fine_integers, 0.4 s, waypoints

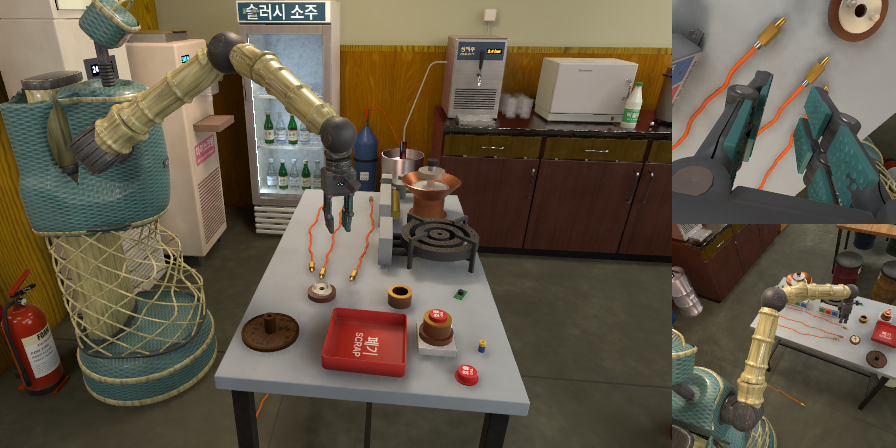R 806 -583 948, 0 0 -100, -98 -20 0, 31. Camera 743 -1652 1448, 5 90 -43, 100 -5 0
80607,-58263,94844,-24318,19888,100,3096

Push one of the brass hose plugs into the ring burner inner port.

84751,-59033,88058,-18879,25114,3,3096
